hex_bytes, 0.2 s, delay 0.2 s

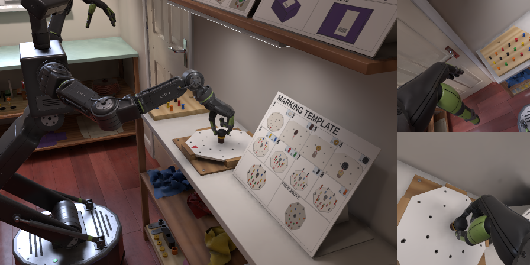R 82 610 1310, -1 100 -1, 100 1 7, 16, tips 13 25 125, 16 68 125, 6 45 70, -10 42 62, -22 41 56. L -446 342 1885, 0 100 0, -92 0 -38, 96, tips 15 12 123, 21 -106 124, 4 -106 125, -13 -107 122, -28 -104 102. Base. Camera 685, 0 42 91, 100 0 0

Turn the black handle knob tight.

8047FE7FD800800800C3C7C87F28018388128018008008008008008008008008007FB801801800800800000800800800800800800800800800800800800800800800800800800
